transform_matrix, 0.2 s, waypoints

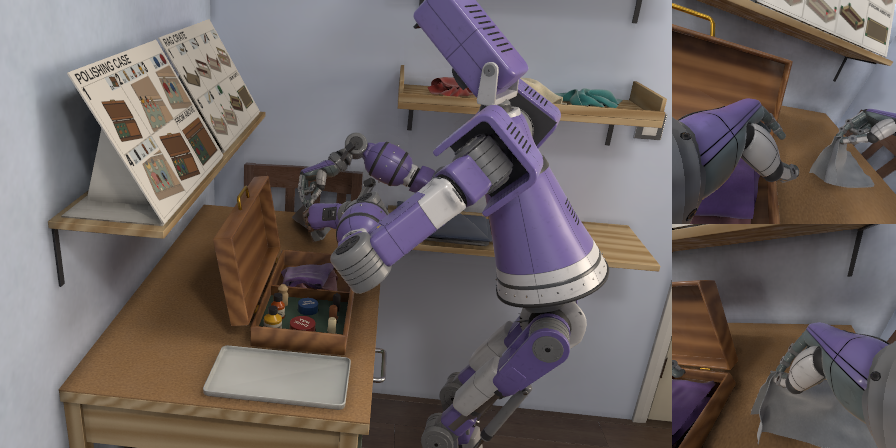R 586 -136 135, -9 61 -79, 98 19 4, 0, tips 17 39 124, 19 53 124, 7 45 63, -10 43 55. L 482 6 146, 38 -68 -63, -90 -43 -8, 30, tips 15 -16 124, 15 -78 125, 6 -44 74, -10 -41 66. Base. Camera -147 1474 826, 34 -85 -39, -92 -39 5
right matrix: -0.173 0.981 -0.089 0.586 0.771 0.191 0.608 -0.136 0.613 0.037 -0.789 0.135; gripper: 0.000; thumb: 0.017 0.039 0.124; index: 0.019 0.053 0.124; middle: 0.007 0.045 0.063; ring: -0.010 0.043 0.055
left matrix: 0.214 -0.899 0.383 0.482 -0.595 -0.431 -0.679 0.006 0.775 -0.083 -0.627 0.146; gripper: 0.030; thumb: 0.015 -0.016 0.124; index: 0.015 -0.078 0.125; middle: 0.006 -0.044 0.074; ring: -0.010 -0.041 0.066
base: 0.000 0.000 0.000

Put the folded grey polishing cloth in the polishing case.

right matrix: -0.173 0.981 -0.089 0.586 0.770 0.191 0.609 -0.135 0.614 0.037 -0.788 0.135; thumb: 0.017 0.055 0.117; index: 0.020 0.038 0.117; middle: 0.007 0.044 0.064; ring: -0.010 0.042 0.056
left matrix: 0.295 -0.859 0.417 0.490 -0.509 -0.511 -0.693 -0.013 0.809 -0.008 -0.588 0.141; gripper: 0.033; thumb: 0.015 -0.015 0.124; index: 0.015 -0.080 0.125
